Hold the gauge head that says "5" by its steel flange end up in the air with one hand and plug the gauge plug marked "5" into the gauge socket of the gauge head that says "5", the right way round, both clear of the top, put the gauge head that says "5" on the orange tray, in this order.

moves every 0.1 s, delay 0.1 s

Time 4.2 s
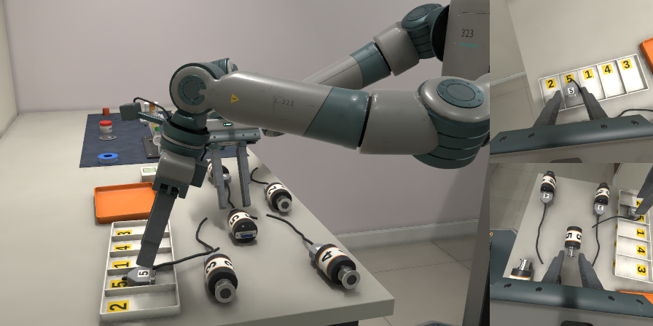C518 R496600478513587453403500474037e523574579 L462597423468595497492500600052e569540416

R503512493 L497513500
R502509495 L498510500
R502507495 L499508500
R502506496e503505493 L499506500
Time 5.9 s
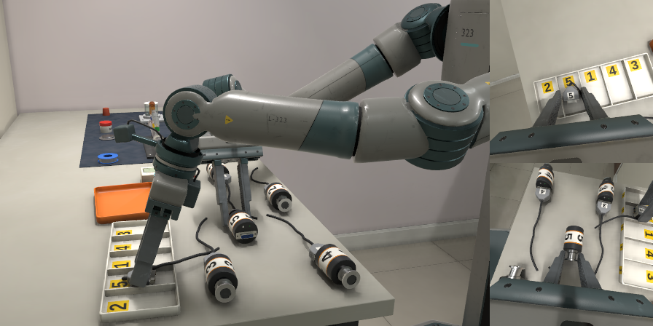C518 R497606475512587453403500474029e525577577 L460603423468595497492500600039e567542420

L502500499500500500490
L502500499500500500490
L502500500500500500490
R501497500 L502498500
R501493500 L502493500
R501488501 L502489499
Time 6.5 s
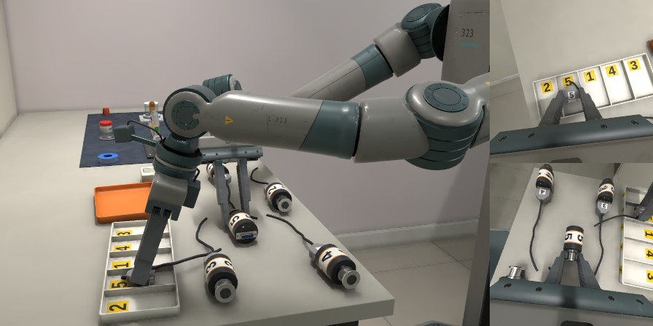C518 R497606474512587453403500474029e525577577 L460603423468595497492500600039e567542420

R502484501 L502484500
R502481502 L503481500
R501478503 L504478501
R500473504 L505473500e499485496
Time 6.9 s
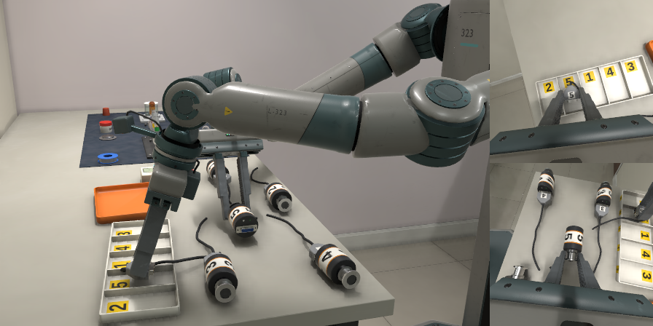C518 R497601475512587453403499474029e523574577 L460598423468595497492500600039e567539418

R499468506 L506468500
R500471506 L506470500
R500481504 L505482501
hold
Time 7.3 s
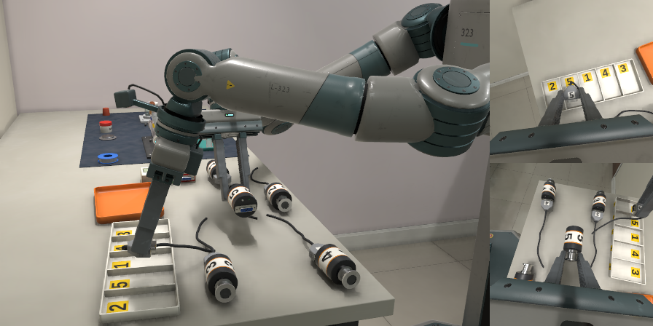C518 R496592477512587453403499474029e521570578 L461589423468595497492500600039e568535416

hold
hold
L502498500
hold
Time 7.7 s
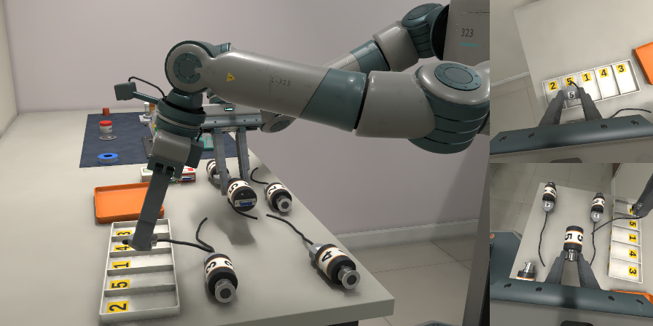C518 R496591477512587453403500474029e521569578 L461588423468595497492500600039e568534416

hold
hold
R500494503499500500500 L504492500500498500500
R499489506498500501500 L506484501500496500500
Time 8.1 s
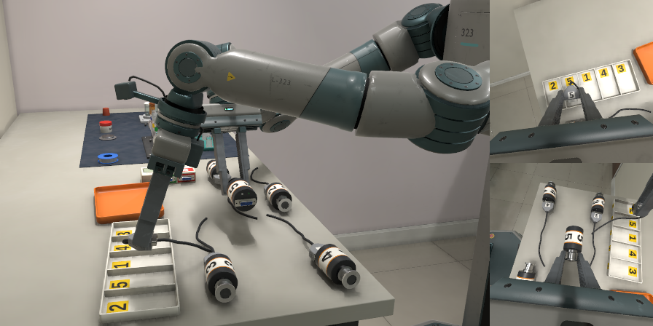C518 R496591477512587453403500474029e521569578 L461588423468595497492500600039e568534415

R498483510497500501500 L508478501500494501500
R498480511497500502500 L511477502501492500500
R496477513496500502500e499497509 L517478504501487500500
R495476514496500502500e499496510 L524480505501480500500
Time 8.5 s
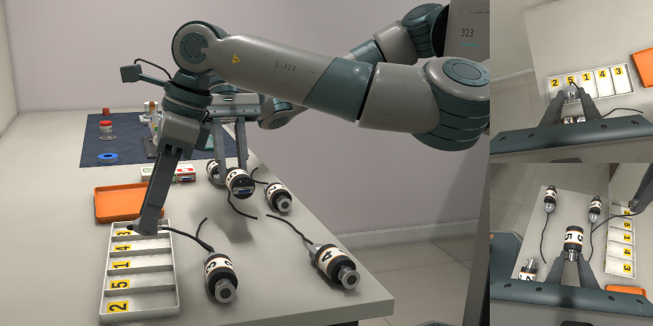C518 R495585480511586450403497474029e520568581 L464581424468594495483500599039e569533413

R495474515495500501500 L532485506501473500500
R496473515495500502500 L538490508501468500500
R495473516495501502500 L542493508502465500500
R495474516496501502500 L543494509502464500500e506510494
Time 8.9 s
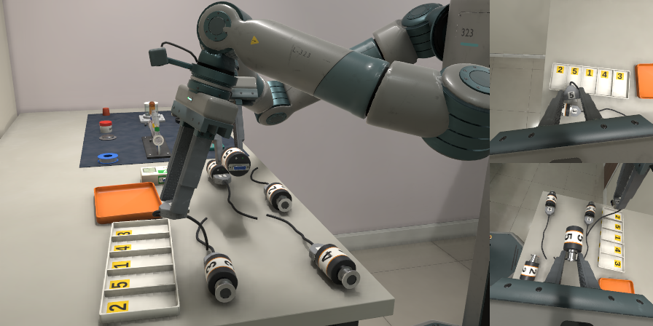C518 R493575486508583445404493475029e520565587 L477575426471594484447498585039e573536407

R496476514496501502500 L543497509502463500500e505504494
R496478512496500502500 L544504509501463500500e504496492
R497481510 L544515510501463500500e505492490
R498484509497500501500 L545526510502463499500e506492489
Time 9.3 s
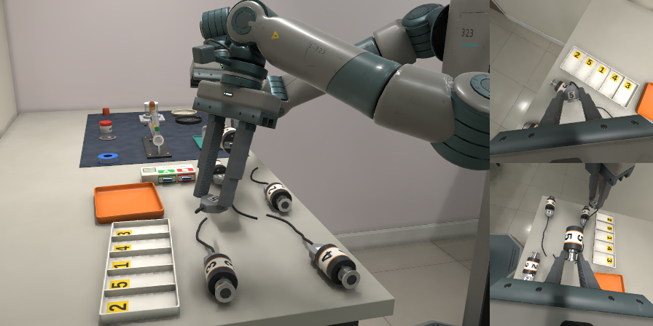C518 R491568491506581441404490475029e519563591 L492577430479594474415496553039e575536403

R499489506 L544534510502463499500e505492491
L544537510502464500500e505495492
L541537509502467500500e504494493
L535535508502472500500e503497495
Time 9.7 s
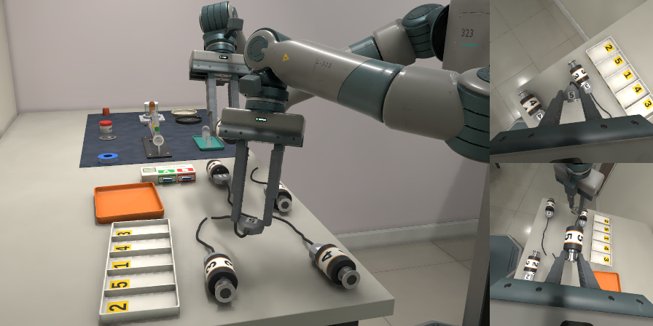C518 R490565493506580440404489476029e519562593 L506589433491595469401495512039e577534400

L525531505502480499500e502502498
L515527503501488499500
L507521501
L503517500
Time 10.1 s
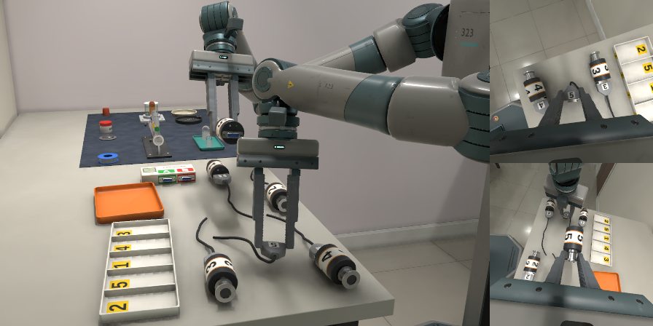C518 R490565493506580440404489476029e519562593 L513599435498595469400496494039e578534399

L502513500
L502512500
L501508500500500501500
hold
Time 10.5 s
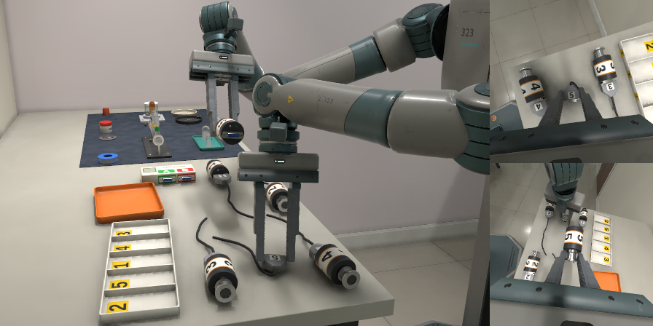C518 R490566493506580440404489476029e519562593 L513604435498595469400496493039e578538400

hold
L501499500501500500513
hold
hold
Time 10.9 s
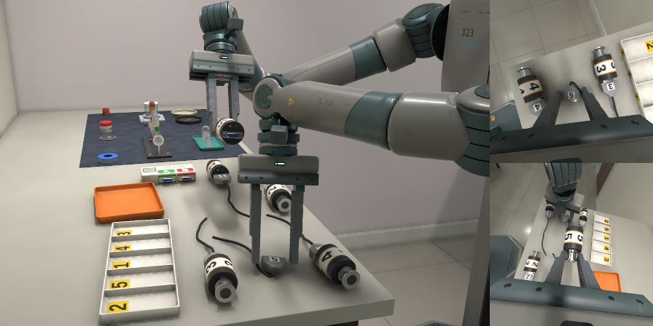C518 R490566493506580440404489476029e519562593 L513605435498595469400495493052e578538399

hold
hold
L502499500506501501500
L502498500513501502500
L502498500521502503500
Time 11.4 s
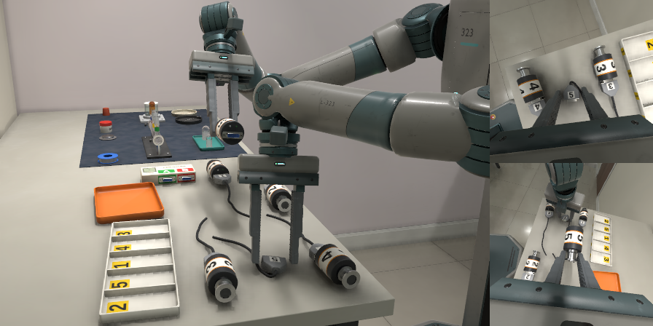C518 R490566493506580440404489476029e519562593 L513604435497597475400495493052e581539397

L501497500527502504500
L501497500530502504500e532513470
L501496501531502504500
L501496501530502505500
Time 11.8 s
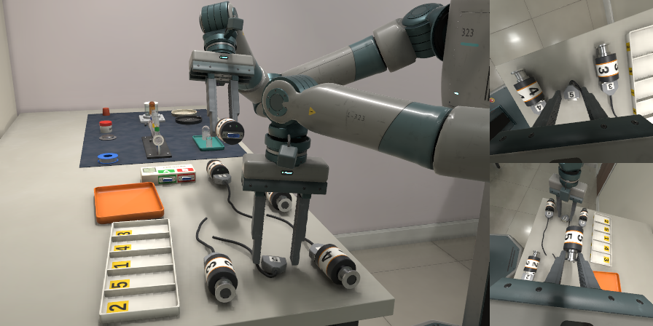C518 R490566493506580440404489476029e519562593 L513604435492599510400493494052e592543386

L501497501530502505500
L501497500526502504500
L500497500522502503500
L500497501514501502500
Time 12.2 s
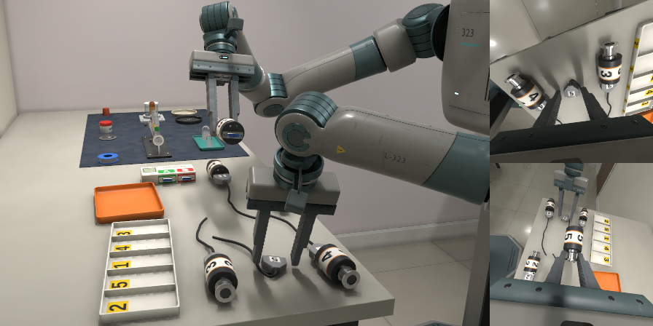C518 R490565493506580440404489476029e519562593 L513603435488590541401490494052e601551381

hold
hold
hold
hold
hold
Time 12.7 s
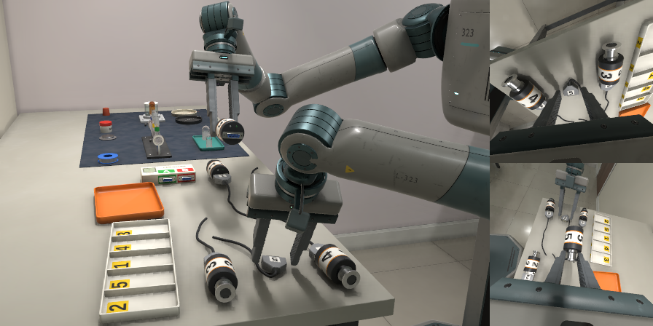C518 R490566493506580440404489476029e519562593 L513603435488588547401490493052e603552380

hold
L501499501
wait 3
L501501502499500501497
L500504504499501501500
L500506504499501501500
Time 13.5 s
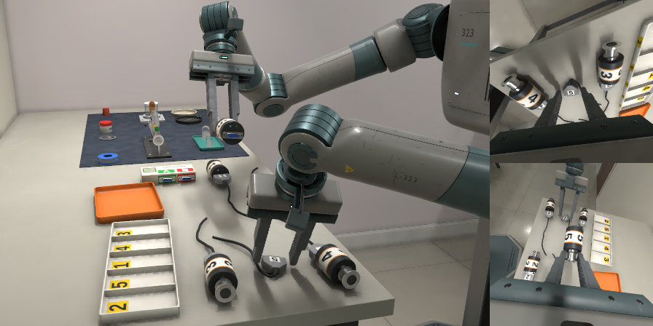C518 R490566493506580440404489476029e519562593 L513603436487588546401489493049e603552381

L500506504499501501500
hold
L501501502500500501460
L501499501500500501460
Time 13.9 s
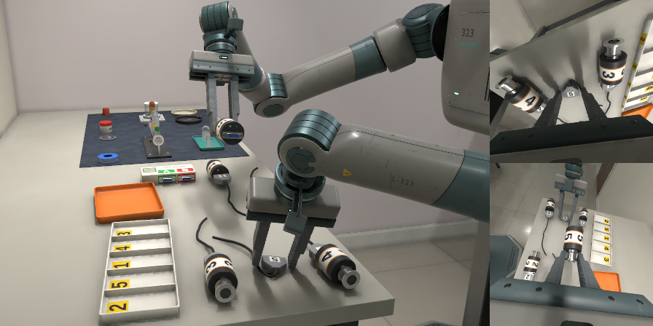C518 R490566493506580440404489476029e519562593 L512605437487588545401488494039e603554381

L501499500500500501490
L501499500500500500490
L501499500500500500490
hold
L501498500
L501494500
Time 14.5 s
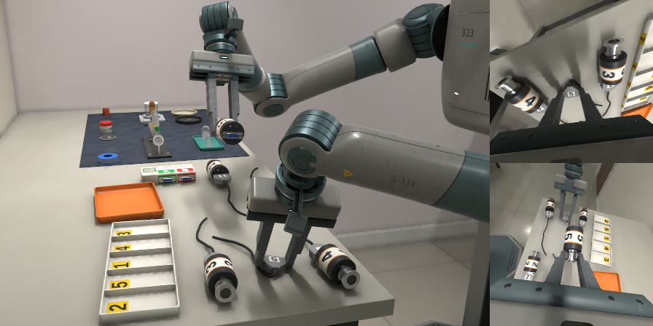C518 R490566493506580440404489476029e519562593 L512605437486588545401488494039e603554381

L501488500
L501484501
L501482501
L500479503500499500500
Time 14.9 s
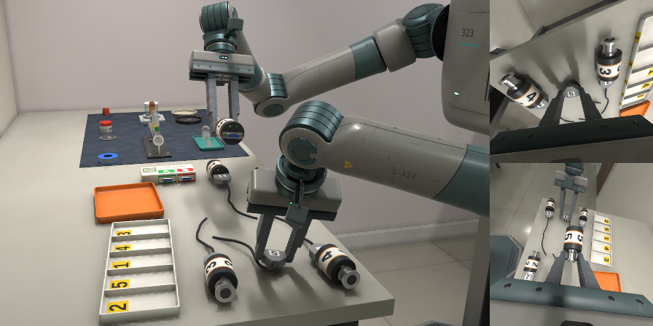C518 R490566493506580440404489476029e519562593 L512601437486588545401487494039e602552381

L498474506499498499500
L494466512498497499500
L490458518498495499500
L487453522497494499500
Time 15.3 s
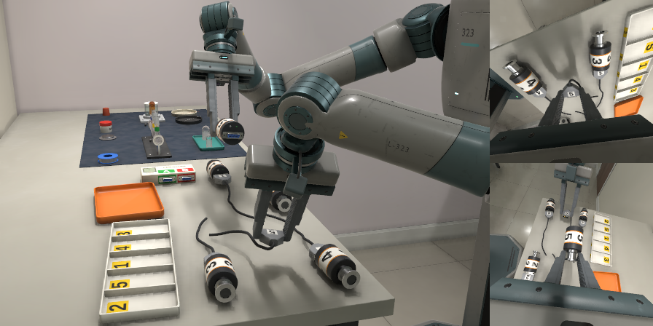C518 R490566493506580440404489476029e519562593 L510590441486589543401488491039e598546382

L486449525497493499500e472468514
L485448527496492498500
L485448527497492498500
L485450528497492499500
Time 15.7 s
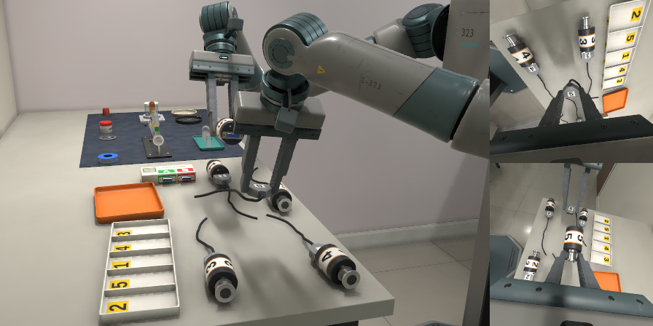C518 R490566493506580440404489476029e519562593 L505572450484591538402490482039e588535387

L485455529497493499500
L488468530
L490482529499497500500
L493493525
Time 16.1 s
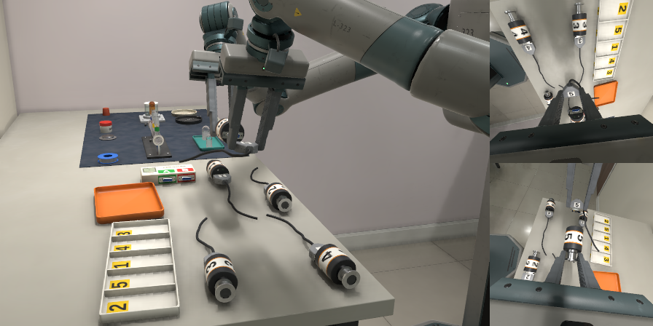C518 R490566493506580440404489476029e519562593 L500560460483592534403491476039e580526395

L495498521
L497500518
L497500517
L499500511
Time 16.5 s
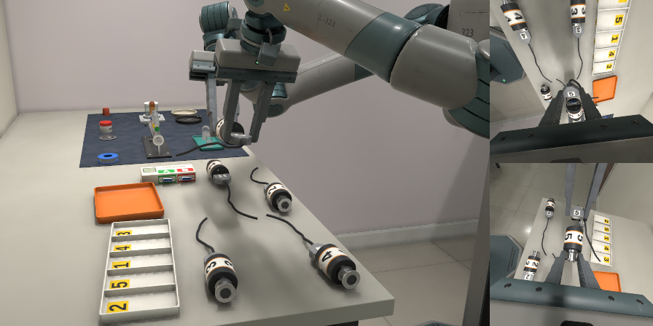C518 R490566493506580440404489476029e519562593 L497560467482592534404491475039e576526399

hold
L501499501
hold
hold
hold
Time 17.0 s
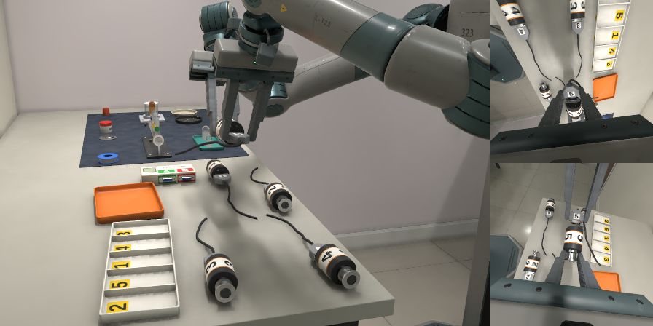C518 R490566493506580440404489476029e519562593 L497560469482592534404490475039e576526400

hold
hold
hold
L502498498
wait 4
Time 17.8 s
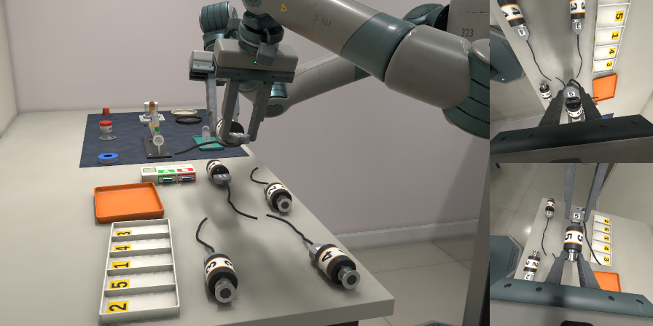C518 R490566493506580440404489476029e519562593 L497560468482592534404490475039e576526400

L501499503500500499500
L500500506
L499500508
L499500507
L500499505500500500500
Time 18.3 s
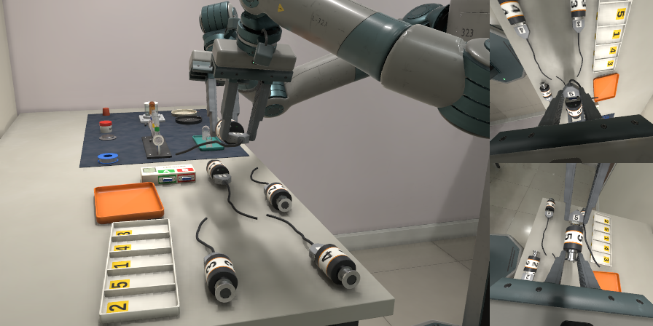C518 R490566493506580440404489476029e519562593 L497560470483592534403492475039e574526402

hold
hold
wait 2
L502500500
L501500500499501500500
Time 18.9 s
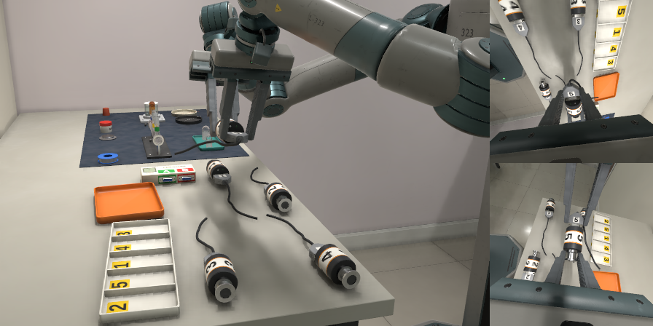C518 R490566493506580440404489476029e519562593 L496560471483592534403492476039e574526403

hold
L501499500
hold
hold
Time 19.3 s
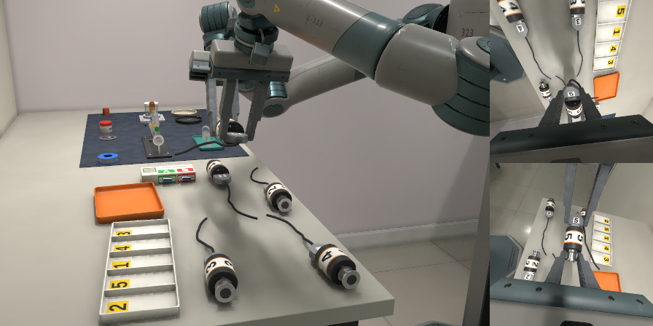C518 R490566493506580440404489476029e519562593 L496561472484593534403492476039e574526403

L502499499
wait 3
L501499501
L501499502501499500500
L501499503
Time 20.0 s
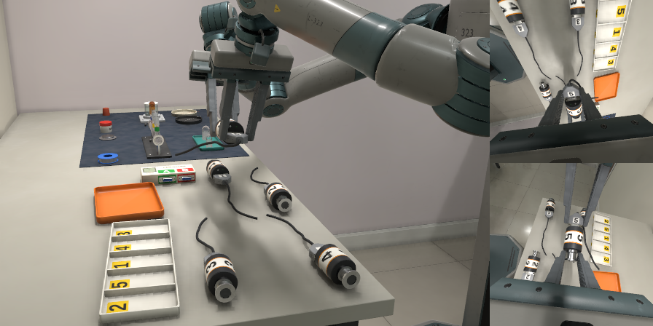C518 R490566493506580440404489476029e519562593 L496561472484593534403492476039e574526403

R502498499 L501499503
L501499503501500501500
R502498498499500500500 L501499503
L501499503
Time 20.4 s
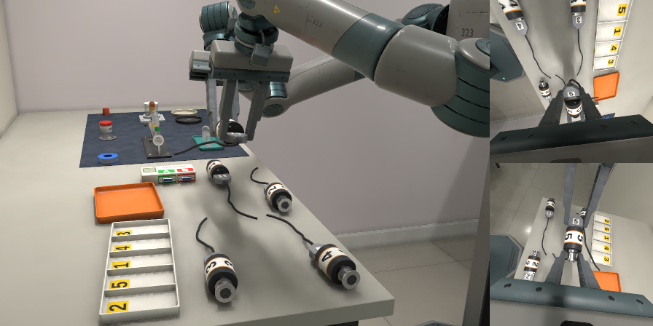C518 R490566493506580440404489476029e519562593 L496561473483592534403491475039e574526403

R502498497 L501499503
hold
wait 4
R503499496498500500500 L501500504502501500500
R503499495 L500500506503501500500
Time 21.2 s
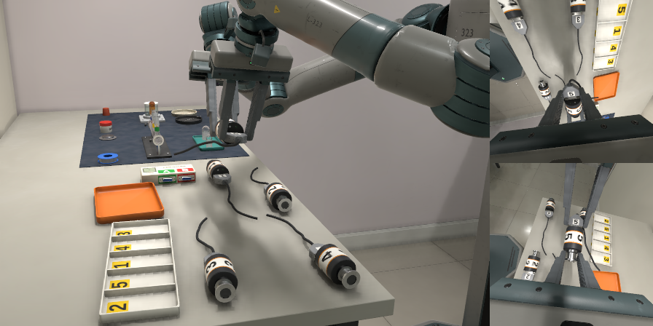C518 R490566493506580440404489476029e519562593 L496561473483592534404491475039e573526404

R503499493 L500501509504501501500e499504502
R504498491497499499500 L499500511
R505498489 L500501512504501502500
R505498488496499499500 L500500514505501501500
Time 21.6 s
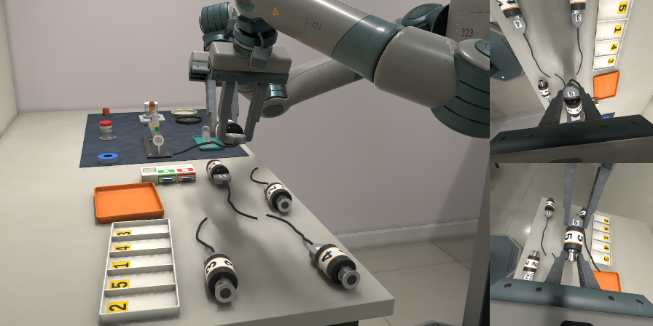C518 R490566493506580440403489476029e519563593 L495561473483592535403492475039e573526404

R506498488 L500501514
R505498488 L500500513505501501500
L500500513
hold
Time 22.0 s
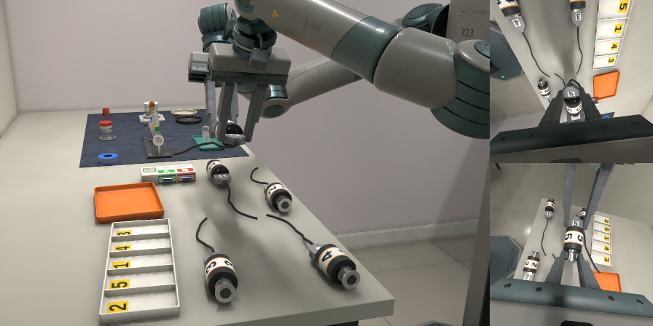C518 R490566492506580440404489476029e519563592 L495562473483592536404492475039e574527404

R505497492497500500500 L501499510503501501500
R505497495498500500500 L502497507501501500500
R504496498499500500500 L503497504500500500500
R503497500500500500500 L503497501499500500500
R502497501501500501500 L503497499499500500500
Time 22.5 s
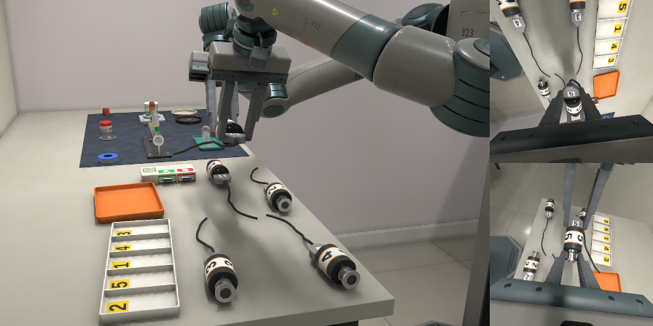C518 R490566493506579440403489476029e519562593 L495561474483592535403492475039e573526404

R501498502 L503497498498500500500
hold
L502498498
R501499501 L502499498500500500500
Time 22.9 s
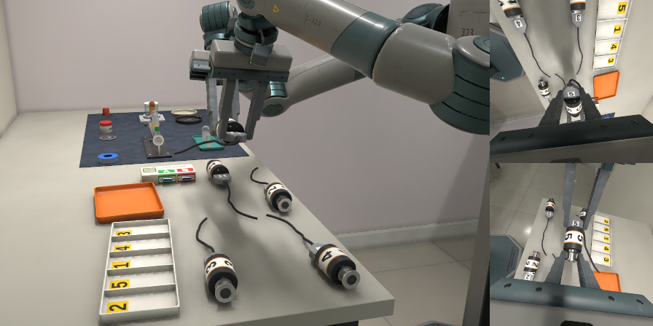C518 R490565493506580440404489476029e519562593 L496561474483593534403491475039e573525404

R501499499500500500500 L501499499
R501499499 L501499499501500500500
hold
hold
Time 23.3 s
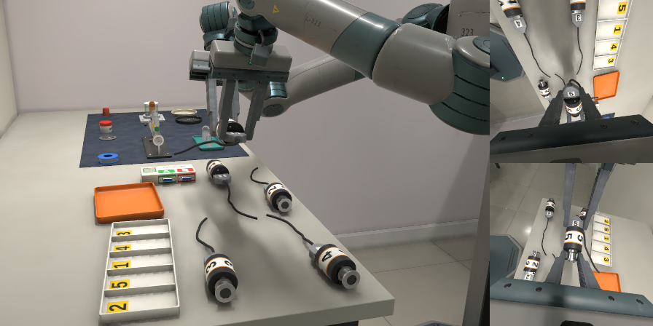C518 R490565493506580440404489476029e519562593 L496561474483592534403492475039e573526404

L502498500500500500531
hold
hold
hold
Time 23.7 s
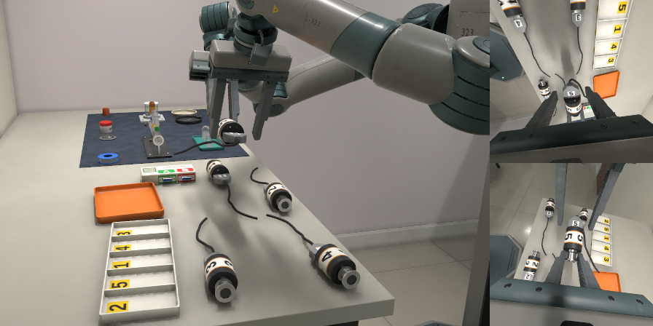C518 R490566493506580440404489476029e519562593 L496561474483592534403492475070e573525404

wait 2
L502498499
L503491496
L505483493
L506476491
R500499500500501500500 L506473490
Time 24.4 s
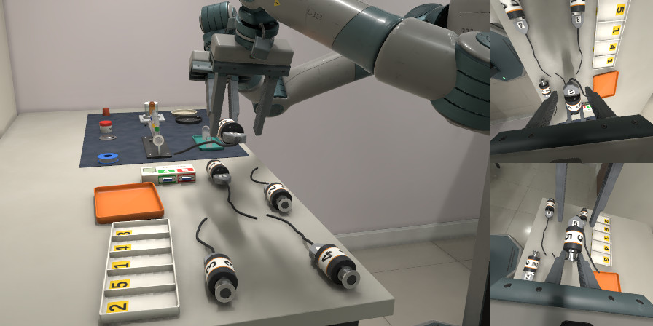C518 R490566493506580440404489476029e519562593 L497556472483592534403492475070e574523403

R490502504500505500500 L507470489
R478506509501510500500 L507469489
R465510514501516500500 L505478492
R456514517502520500500
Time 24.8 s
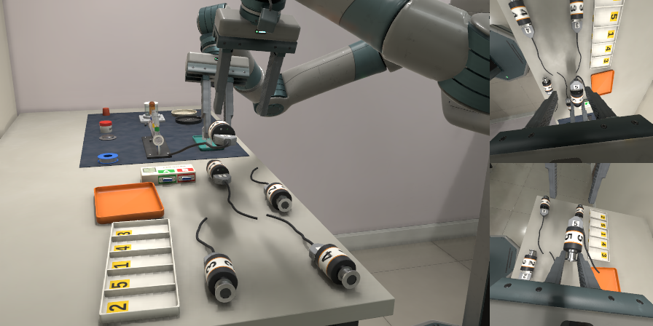C518 R485567494501580441402489483029e519562594 L498547469483592534403492475070e574519402

R452515519502522500500 L502496499
R451516519502522500500e501502501
R451515519502522500500e500502498
R451515519502522500500
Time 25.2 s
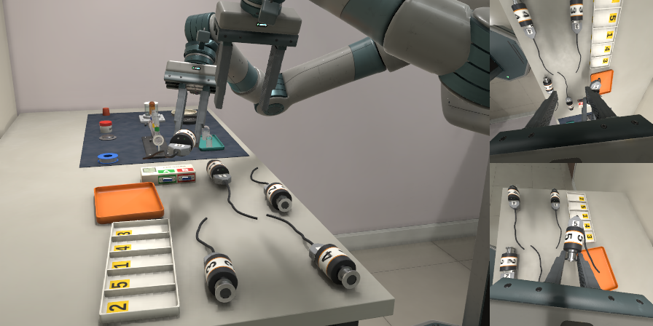C518 R466574502485582445401490512029e520562596 L498546468483592534403492475070e575517401

R451515519502522501500
R451516518502522501500
R456521516502520501500
R464526513502517501500
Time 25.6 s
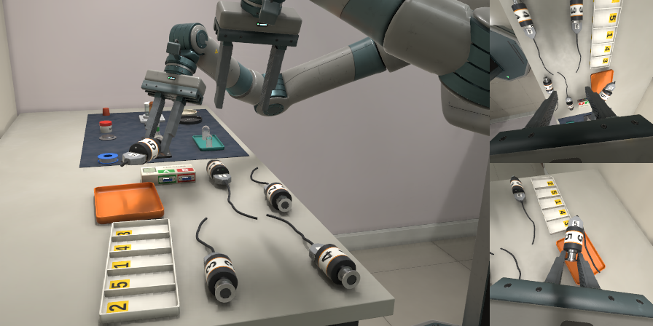C518 R450580508474584452407490535029e520562596 L498546468483592534403492475070e575517401

R477528509501511501500
R489528505
R497526502500502501500
R501523500
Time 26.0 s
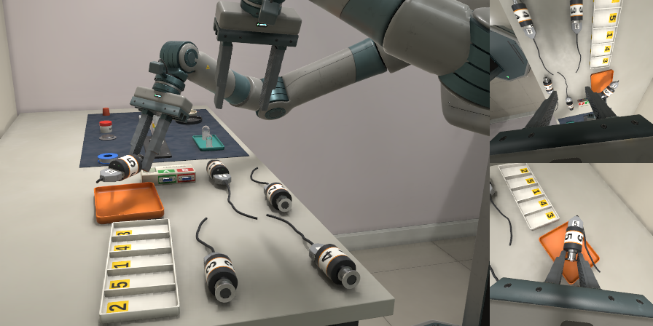C518 R441592511467584457412489546029e521565595 L498546468483592534403492475070e575517401

R502515499
hold
hold
hold
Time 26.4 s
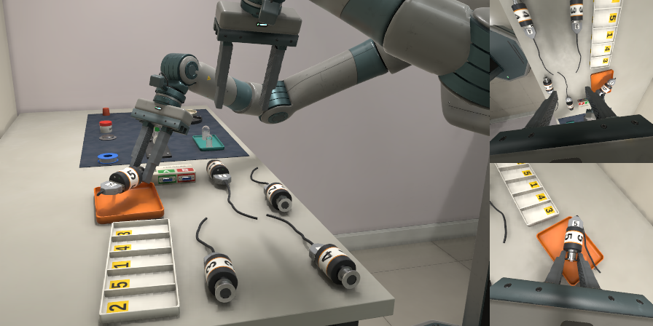C518 R442596511467585458412489546029e522567595 L498546468483592534403492475070e575517401

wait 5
R501497499
hold
hold
hold
R500503501499495501500
R499508501500491501500
R498511502500490501500
R498509501500491501500
